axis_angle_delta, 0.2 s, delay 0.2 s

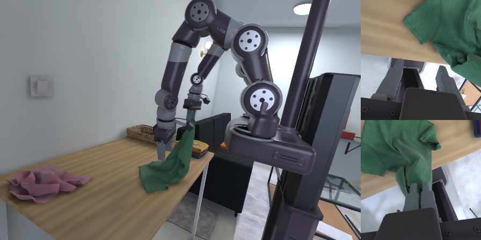R 358 -84 279, 1 0 -100, -26 -97 -1, 7. L 354 169 193, 3 -26 -97, 8 -96 26, 56. Base. Camera 69 759 463, 37 -91 -19, -91 -40 14

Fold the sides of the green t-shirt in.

right position: 0.0 -0.2 -0.1; rotation: -0.03 0.97 -0.22 0.2; gripper: 0.5
left position: -0.1 -0.2 0.0; rotation: 0.41 -0.08 0.91 0.2
base: 0.0 0.0 0.0
